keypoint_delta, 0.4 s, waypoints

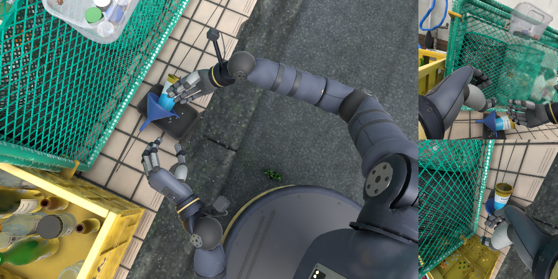R -106 831 299, -87 15 -46, -11 87 48, 28, tips 15 25 124, 21 68 125, 4 69 125, -13 68 122, -27 71 109. L -99 725 125, -5 41 91, 87 46 -16, 34, tips 15 -23 124, 21 -71 125, 4 -72 125, -12 -72 122, -27 -74 109. Camera 1058, 0 98 19, 100 0 0

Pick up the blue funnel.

R458490503532618500556599524t500500500i500500500m500500500r500500500l500500500 L500500500504502499496497500t500500500i500500500m500500500r500499500l500500500
